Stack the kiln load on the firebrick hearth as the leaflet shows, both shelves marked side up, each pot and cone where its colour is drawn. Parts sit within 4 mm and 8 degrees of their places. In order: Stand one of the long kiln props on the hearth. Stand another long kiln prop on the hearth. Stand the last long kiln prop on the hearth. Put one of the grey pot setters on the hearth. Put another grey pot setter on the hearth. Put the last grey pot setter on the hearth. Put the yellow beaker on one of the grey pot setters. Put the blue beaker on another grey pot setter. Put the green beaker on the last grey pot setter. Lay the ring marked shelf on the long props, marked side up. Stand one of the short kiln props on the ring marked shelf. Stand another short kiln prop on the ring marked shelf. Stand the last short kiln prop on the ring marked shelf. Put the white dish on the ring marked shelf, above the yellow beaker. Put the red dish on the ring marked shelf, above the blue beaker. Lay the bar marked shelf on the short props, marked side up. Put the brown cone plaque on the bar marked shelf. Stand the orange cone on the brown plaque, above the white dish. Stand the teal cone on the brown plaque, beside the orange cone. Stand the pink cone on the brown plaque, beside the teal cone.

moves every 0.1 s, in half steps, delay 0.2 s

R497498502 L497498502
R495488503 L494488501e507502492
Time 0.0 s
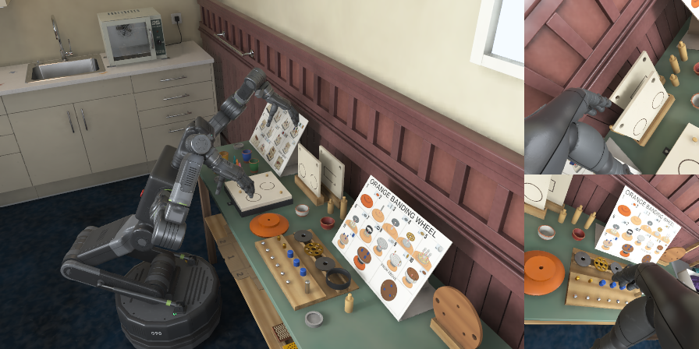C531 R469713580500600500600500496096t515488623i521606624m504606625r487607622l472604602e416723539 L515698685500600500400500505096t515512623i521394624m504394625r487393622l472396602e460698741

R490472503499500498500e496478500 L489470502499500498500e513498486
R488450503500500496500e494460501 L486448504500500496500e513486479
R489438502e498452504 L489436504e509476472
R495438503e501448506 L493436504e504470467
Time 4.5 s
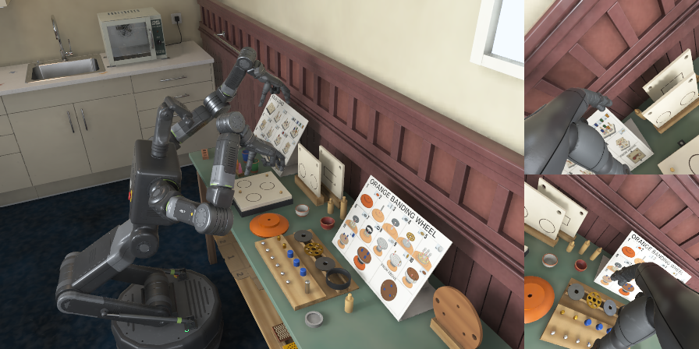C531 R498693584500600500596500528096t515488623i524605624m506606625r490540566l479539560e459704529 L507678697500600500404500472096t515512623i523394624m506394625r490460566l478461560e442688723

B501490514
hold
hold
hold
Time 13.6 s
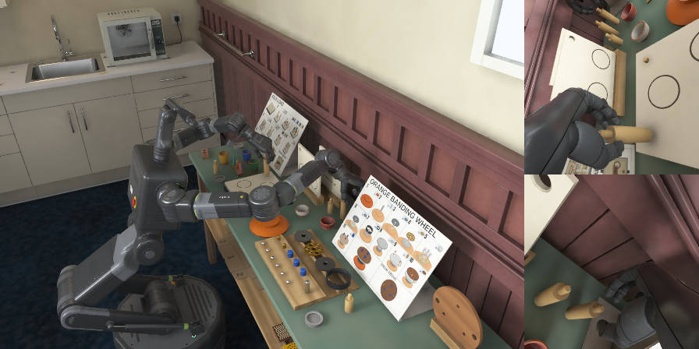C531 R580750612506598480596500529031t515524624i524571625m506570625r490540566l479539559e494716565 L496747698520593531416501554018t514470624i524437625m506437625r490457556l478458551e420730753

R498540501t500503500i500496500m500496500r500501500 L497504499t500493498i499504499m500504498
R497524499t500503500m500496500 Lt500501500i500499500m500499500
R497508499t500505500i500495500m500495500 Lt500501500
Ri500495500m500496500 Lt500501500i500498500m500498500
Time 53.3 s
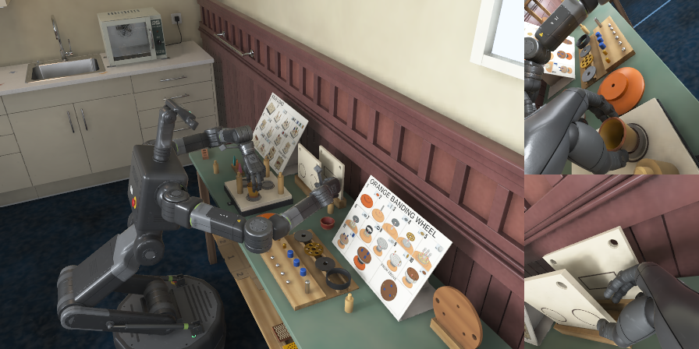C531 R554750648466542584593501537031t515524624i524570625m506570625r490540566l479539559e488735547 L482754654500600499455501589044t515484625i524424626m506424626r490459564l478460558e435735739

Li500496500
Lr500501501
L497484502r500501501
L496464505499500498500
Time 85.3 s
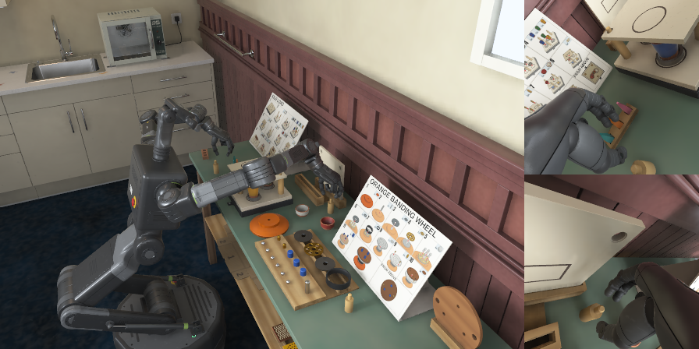C531 R562756638500600500594500465036t515521624i524573625m506573625r490540566l479539560e491696583 L444751726500600500401500516036t515479625i524427625m506428626r490460566l479461560e355724765

L460516512500548500500
L465522511500534500500
L475522508500520500500
hold
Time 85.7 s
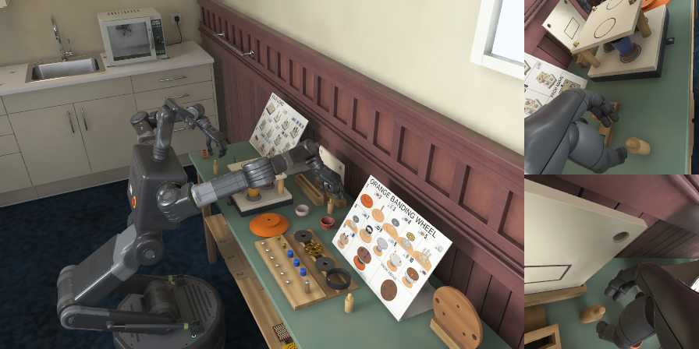C531 R562757639500600500594500465036t515521624i524573625m506573625r490540566l479539560e491697584 L436754729500600499413501550036t515479625i524427625m506428626r490460566l479461560e344725762

hold
hold
hold
hold
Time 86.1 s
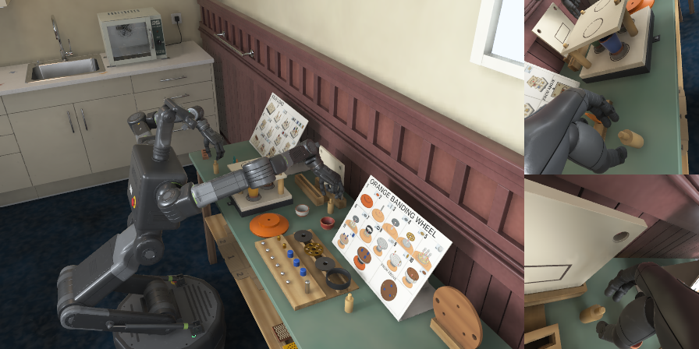C531 R562757639500600500594500465036t515521624i524573625m506573625r490540566l479539560e491697584 L433756730500600499416501555036t515479625i524427625m506428626r490460566l479461560e341725761

hold
R500498496 L501498497
hold
R500498496
L498498497
hold
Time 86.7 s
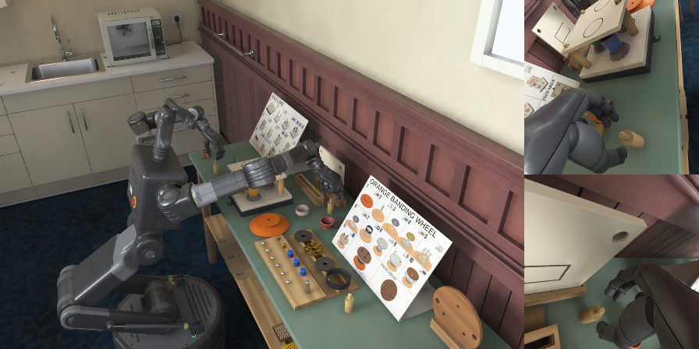C531 R562757638500600500594500465036t515521624i524573625m506573625r490540566l479539560e491697583 L434757730500600499416500555036t515479625i524427625m506428626r490460566l479461560e341725761

R499500498t500503500i500497500m500497500
R499516498t501508499i500496499m500497499r500500499l500500499 L499498498
R499536498t500502500i500498500m500498500r501500500l500501500
R498550497t501508498i500496499m500497499r500500499l500500499
R498550497t500500501i500499501m500499501r500500501l500500501
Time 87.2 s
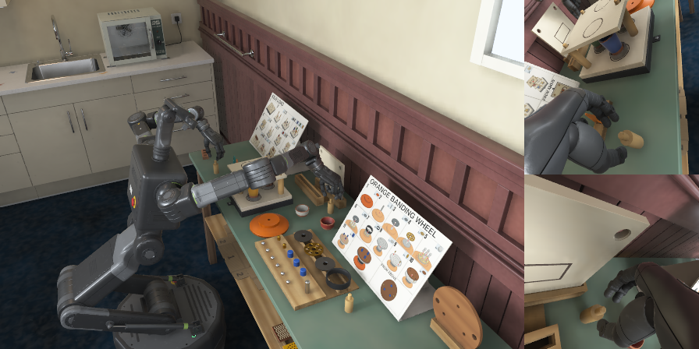C531 R562759638500600500594500465029t515525624i524570625m506570625r490540566l479539559e491697583 L434757730500600499416500555036t515479625i524427625m506428626r490460566l479461560e341725761

R499534498t500502501i500496501m500496501
R499520498t499501501
R499506498t499504500i500494500m501495500
Rt500504499i500496499m500497499r500500499l500500499
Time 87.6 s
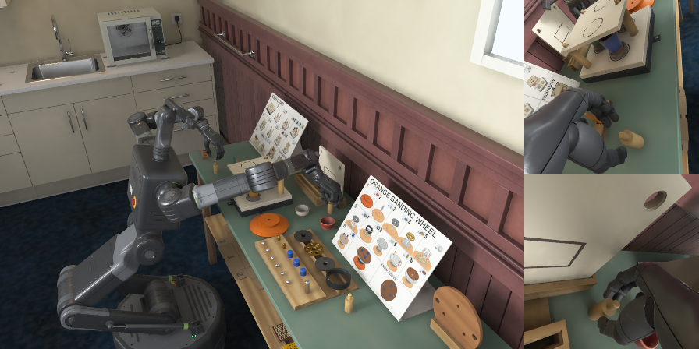C531 R562767638500600500594500465025t515527625i524567626m506568626r490540567l478539560e493701584 L434757730500600499416500555036t515479625i524427625m506428626r490460566l479461560e341725761

Rt502518494i499490496m500492496r500500497l501500498
Rt504530488i498485494m499487494l501500497
Rt503530488i498485495m499487494r500500497
R499486498t503530487i497484494m499486494r500500497l501500497
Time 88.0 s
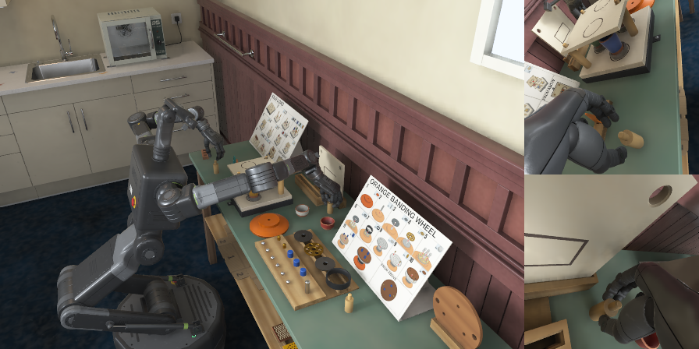C531 R562768638500600500594500465018t515531624i524564625m506564625r490540565l479539559e493702584 L434757730500600499416500555036t515479625i524427625m506428626r490460566l479461560e341725761

R497464499r500500497
R486440504t502522492i498487496m501490496r500500497l501500498
R471424510t502520493r500500497l500500498
R451418519t502519494i498488497m501491497l500500498
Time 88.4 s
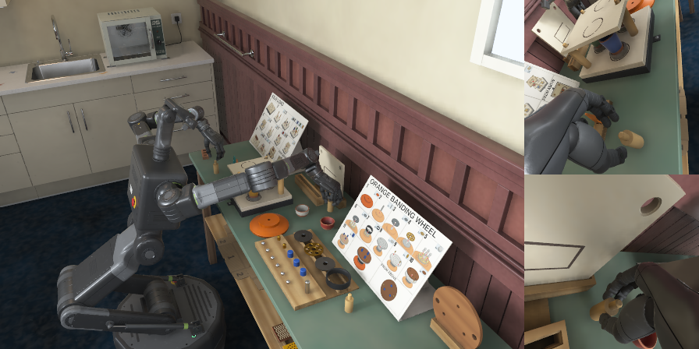C531 R562764639500600500594500465016t515532623i524564625m505564624r490540561l479539556e492701584 L434757730500600499416500555036t515479625i524427625m506428626r490460566l479461560e341725761

R434418527t502520493i497488496r500501497l500500498
R422422534m499491496l500501498
R416428535e475450512
R413434537e471450514
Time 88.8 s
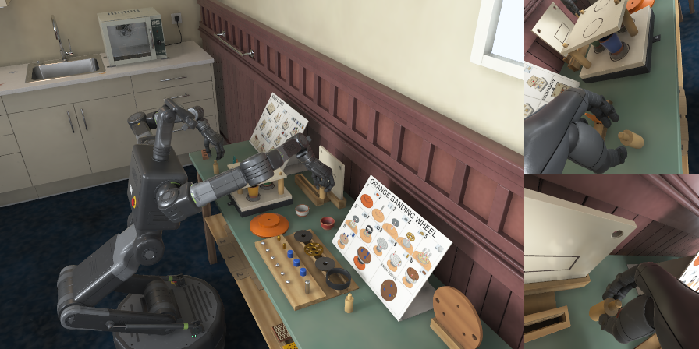C531 R552749643501600500594499465017t515531624i524564625m506564625r490540558l479539553e489692582 L434757730500600499416500555036t515479625i524427625m506428626r490460566l479461560e341725761

R409438539r499501499l500501499
R408440540
R408444540t501522492l500501499
R409452539i499487496r500502499l500501499
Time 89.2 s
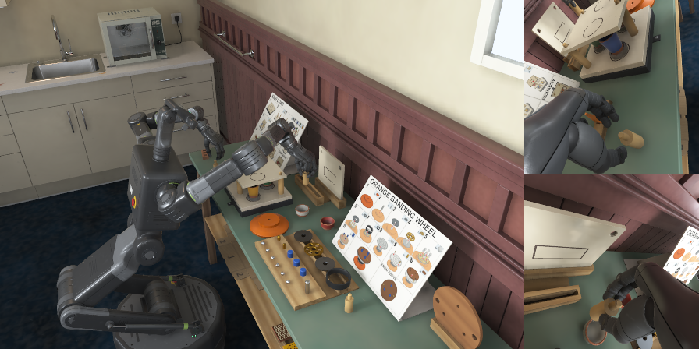C531 R535736651501600500594499465017t515531624i523564625m505564624r490541557l479541552e484682584 L434757730500600499416500555036t515479625i524427625m506428626r490460566l479461560e341725761

R411460538
R423474531
R443490522
R468502512
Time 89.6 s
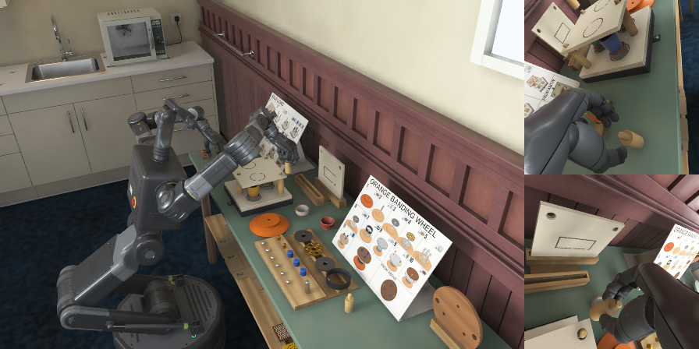C531 R517728659501600500594499465017t515532624i524564625m505564624r490543556l478542551e478675589 L434757730500600499416500555036t515479625i524427625m506428626r490460566l479461560e341725761

R486504504t501514495i498492497m501494498
Rt501513496
hold
Rt501516495i498491498
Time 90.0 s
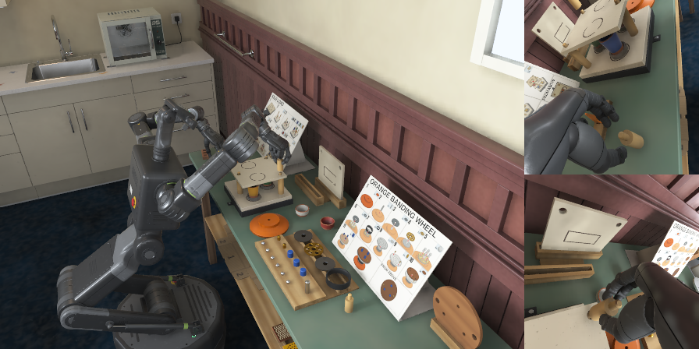C531 R511728662500600500594500465017t515531624i524564625m506564625r490543556l478542551e476674591 L434757730500600499416500555036t515479625i524427625m506428626r490460566l479461560e341725761

Rt502519493i498490497m499492497
R499502498i498489497
R499508498
R499512498
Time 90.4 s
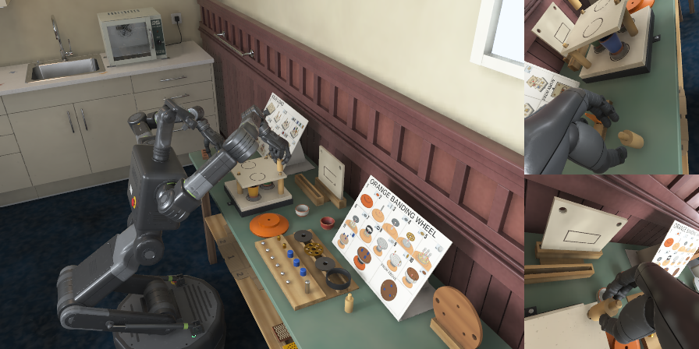C531 R511728662500600500594500465017t515531624i524564625m506564625r490543556l478542551e476674591 L434757730500600499416500555036t515479625i524427625m506428626r490460566l479461560e341725761

R501514497 L499500498t500498500i500502500m500502500
R500514496 L499516498502500499500t500494499m500503499
R498514497e500500500 L501536497t500498500m500502500
R498510497 L500548496
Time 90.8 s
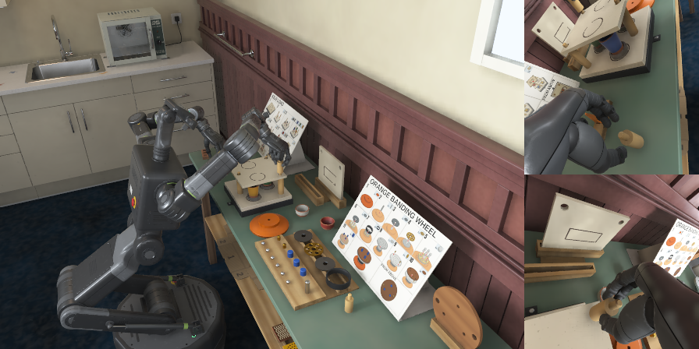C531 R511731662500600500594500465017t515532623i524564625m506564625r490543556l478542551e477674592 L434757730500600499416501555034t515478625i524428625m506429626r490460566l479461560e341725761

R499506498t501514496i498491498m500494498 L498548497t500498500i500502500m500502500
R499504498t500505499i499497499m500498499 L498536497t500495500i500504500m500505500
R499504498t500499500i500501500m500501500 L499520498i500505500m500505500
Rt500499500 L501506497t500495500i500505500m500505500
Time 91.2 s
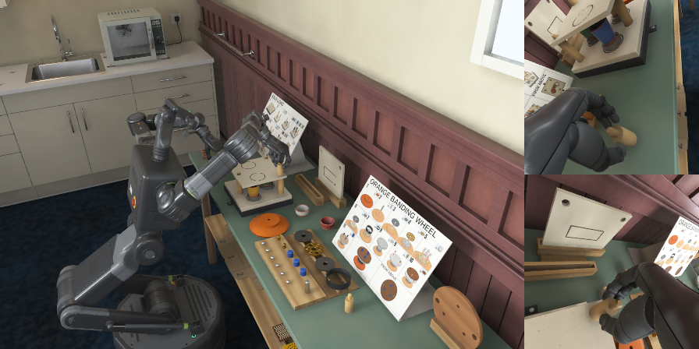C531 R511733662500600500594500465018t515531624i524564626m506564625r490543556l478542551e477675592 L434766730500600500416500555029t515475624i524430625m506431625r490460566l479461560e339725760

Rt500499500i500502500m500502500 Lt500496500i500505500m500504500
Rt500498500i500502500m500503500 Lt501493498i499503499m500504498
Rt500495500i500505500m500505500r500499501l500499501 L499498498t502477492i498510497m499511495r500499498l500500498
Rt500495500r500499502 Lt504465484i497516494m499516492r500500497
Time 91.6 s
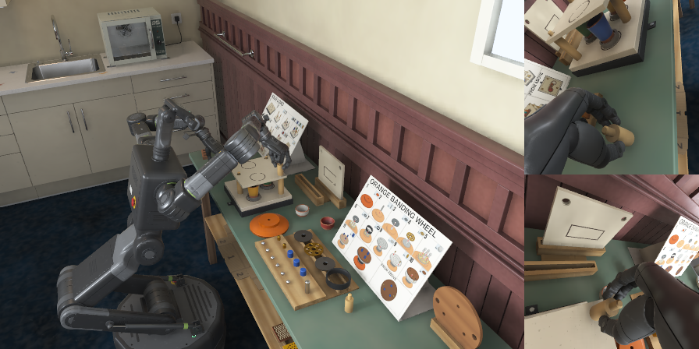C531 R511734662500600500594500465022t515529624i524566626m506566625r490543556l478542551e477675592 L434768730500600500416500555020t515471625i524435626m506436626r490460566l479461560e339725760

R498496497r500498506l500499504 Lt503470487i498514495m499515493l501500497
R498486497502500499500r500499504l501497505 L499486498i498516494m499516493r500500497
R498468497t500499501l501499506 L501464497501500502500r500500497l501499498
R497458483r500498503 L511444491501496502500t502474489i498515495m500515494r500500497l500500498
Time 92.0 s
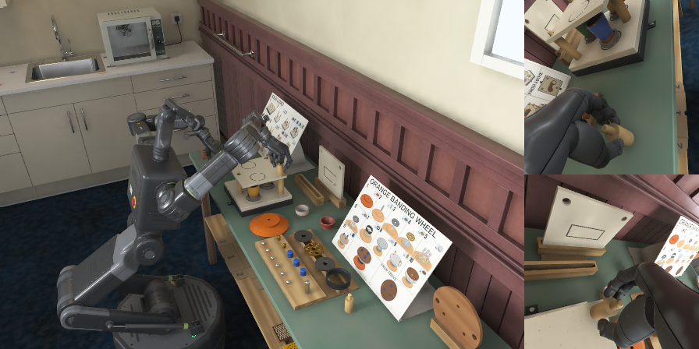C531 R511734662500600500594500465031t515524624i524571626m506571625r490541560l478540553e478675592 L434768730500600500416500555016t516468624i524436625m506436625r490460563l479461557e339725760

R497466460m501500500r500498503l500501503 L525434483501492502500t502476491i498513496m501513495r500500497l500500498
R498480429t501498500i500502500m501502500r500499503l500500502 L545428474500486500500t501478492i498512496m501512495l500500498
R500492405r500500502 L565426464500478500500t501480493i498511497m500511496r500499497l500499498
R503500390503502501500e495502396 L580428458500472500500t501482494i498510497m499510496l500499498e615488526
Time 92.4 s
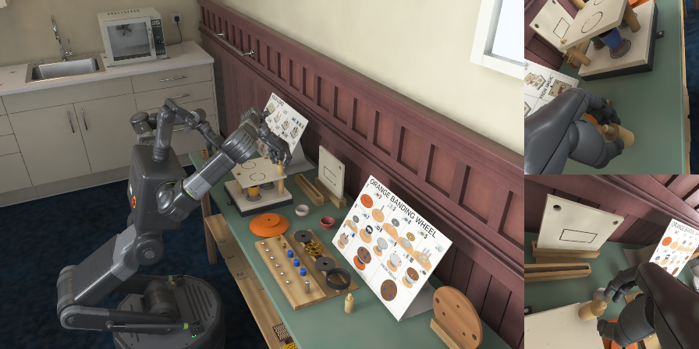C531 R511727657501600501594500465032t514523625i524571626m506571625r490539563l478540558e476673588 L437758728500600500414499552017t516468624i524436625m506436625r490460560l479460554e343725762

R506506383t500499500r500501501e490508392 L587434454502468499500t500484494i499509497m499509496l500499498e625476520
R507508380500502500500r500501501 L590436452502468499500t500485495i499508497r499499499
R509512381498502501500 L589442450500468500500i499508498l500499499
R512512382498504501500e496552394 L594444450500468500500t501479493i498510497m500511496r500498499
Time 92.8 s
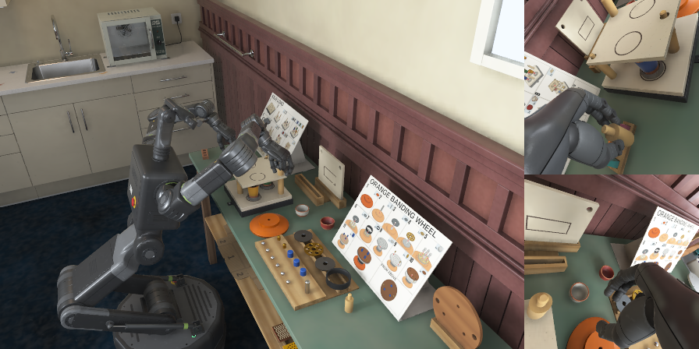C531 R512728636500600502593500464036t515522625i524573626m507573625r490540565l478539559e475673568 L453745720499600501406499535017t515469624i524436625m506437625r490459557l478459552e365723767

R518514383e492560396 L594450450500468500500t502475491i498512497m500513495
R519514382500504500500 L595452449501468497500i498512496
R519514385e480568405 L595454449501470497500t502476491
R520514387499504498500e476574412 L594460450501472497500t502478492i498511496m499512495
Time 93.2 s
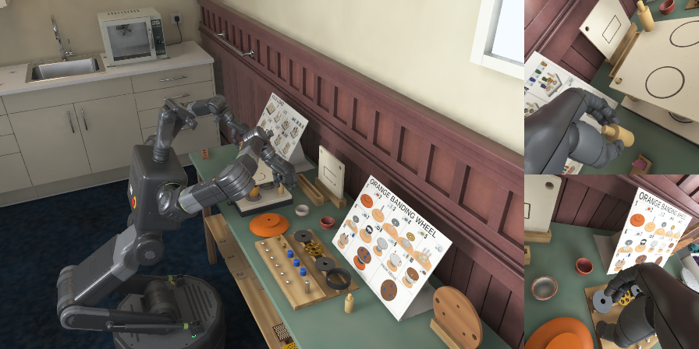C531 R515731613500600501593500462036t515521625i524573626m507573625r490540566l478539559e473682547 L472735711499600500401499514017t515468624i524436625m506437625r490458556l478458551e391716765

R524516386 L590468452500476500500t501480493i498510497m499511495
R528518389498504501500 L575480461500482500500t501481494i499509497m500510496e573470451
R528518389e467578436 L555494471
R529516391500504500500e465574444 L530502485501496497500t501482494
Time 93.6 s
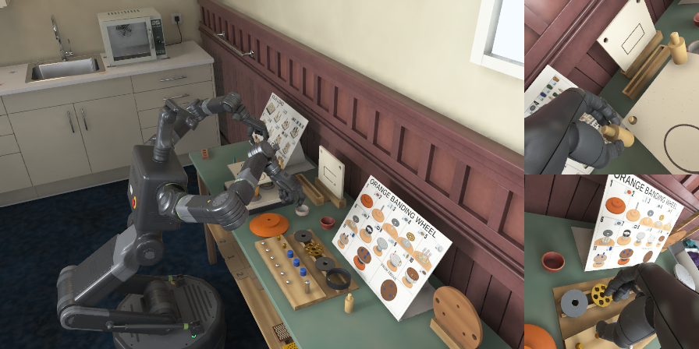C531 R519734590501600501592500460036t515521625i524573626m507573625r490540566l478539559e468696528 L490728701499600500400499496017t515469624i523436625m506437625r490457556l478458551e412708755

R532518391 L513504495i498508497m499509496
R534516395499504498500 Lt501482494
R535518394 Li498507498
R538520394497504499500 Lt502480493i499509497m500510496
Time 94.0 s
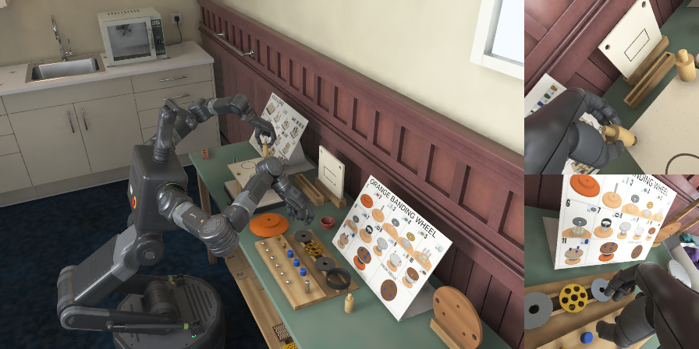C531 R526738568500600502591501458036t515521625i524573626m507573625r490540566l478539559e460710516 L496728698499600500400499492017t515469624i524436625m506437625r490457556l478458551e419705750

R543520394 Lt502478492i499510497m500511495
R544518396499504498500 Li498511497
R545520398 Li498511497
R546520399499504498500 Lt502478492
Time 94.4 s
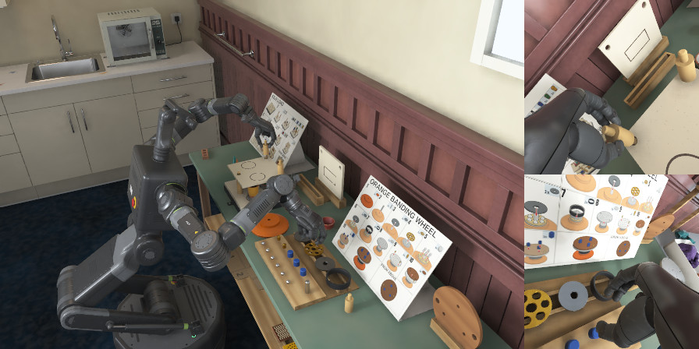C531 R534743547500600501590501457036t515521625i524573626m507573625r490540566l478539559e454719510 L496728698500600500400500493017t515469624i524436625m506437625r490457556l478458551e419705750

R548522400
R552522403499504498500 Lt502479493i498510497m500511496
R555522403
R556524409 Lt501480493i499509497m500510496
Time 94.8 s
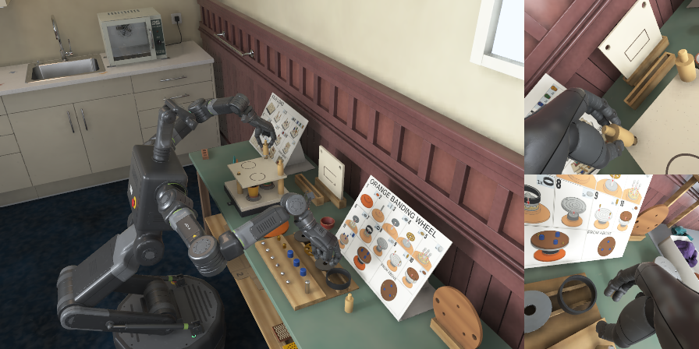C531 R544748527500600501589501455036t515521625i524573626m507573625r490540566l478539559e452723509 L496728698500600500400500493017t515469624i524436625m506437625r490457556l478458551e419706750

R556526417499502498500 L497498502t501482494
R547524433 Lt501483494i499508497m500509496
R535522452
R520514475 Lt501484495
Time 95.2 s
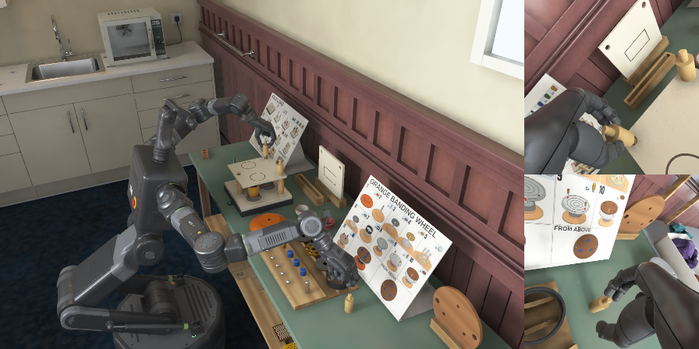C531 R555753509500600501588501453036t515521625i524573626m507573625r490540566l478539559e455721511 L496728698500600500400500493017t515469624i524437625m506437625r490457556l478458551e419706750

R509506492 Lt502481494i498509498m499510496
Lt502477492i498510497m499511495
Li498511497m499512495
Lt502478492
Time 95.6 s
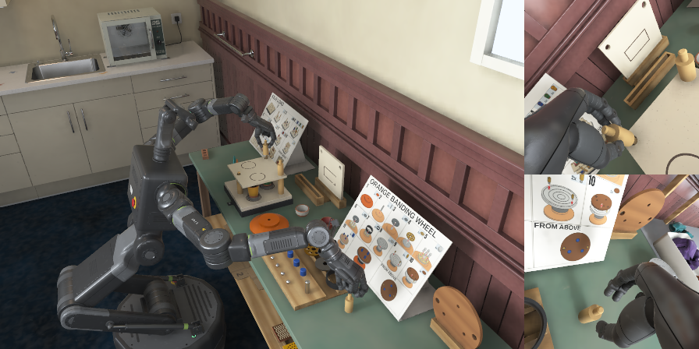C531 R559757503500600501588500453036t515521625i524573626m507573625r490540566l478539559e459720513 L496728698500600500400500493017t515469624i524436625m506437625r490457556l478458551e419706750

Lt502479493m500511496
hold
R497496502 L497498502t502480494i498510497m500510496
R496494505 Lt501482494i499509497m500509496
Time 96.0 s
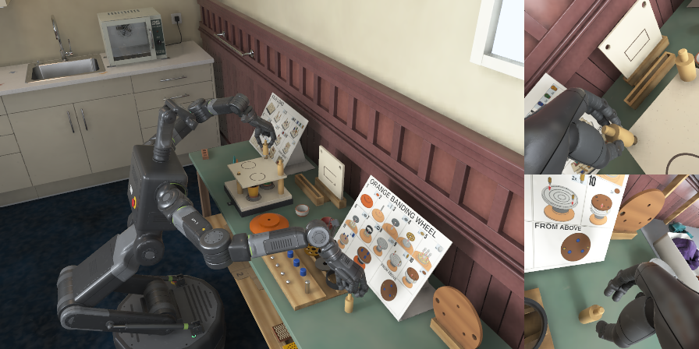C531 R559757504500600501588500453036t515521625i524573626m507573625r490540566l478539559e459720513 L496728698500600500400500493017t515469624i524437625m506437625r490457556l478458551e419706750

Lt501483495i499508497
L497498502t501485495i499507497m500508496
Li498507498m499508497
hold
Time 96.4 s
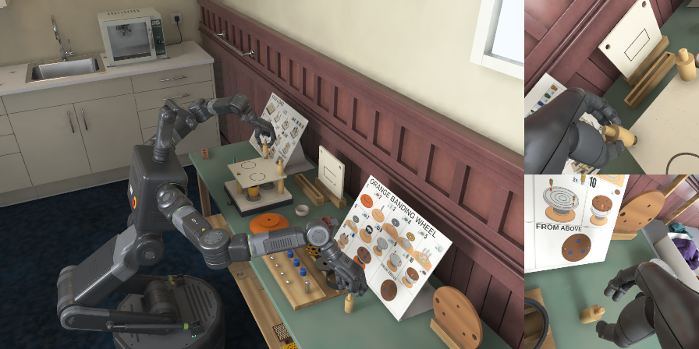C531 R559756504500600501588500453036t515521625i524573626m507573625r490540566l478539559e459720513 L496728698500600500400500493017t515469624i524437625m507437625r490457556l478458551e419706750

Lt502479493i498510497m499510496r499499500
L497502502m500511495
L498508504
L499512503
